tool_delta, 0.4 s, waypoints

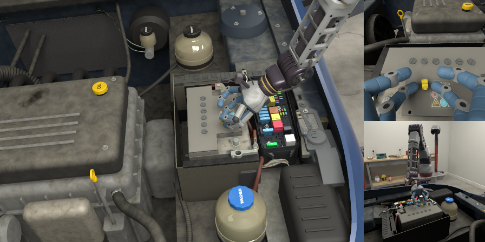R 30 860 838, -78 62 -4, -5 0 100, 38, tips 18 -27 131, 18 27 131, -18 20 147, -18 -20 147. Camera 889, -8 72 69, 99 11 0

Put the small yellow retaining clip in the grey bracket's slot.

R502500502505494496501t500500500i500501500m500500501r500500499
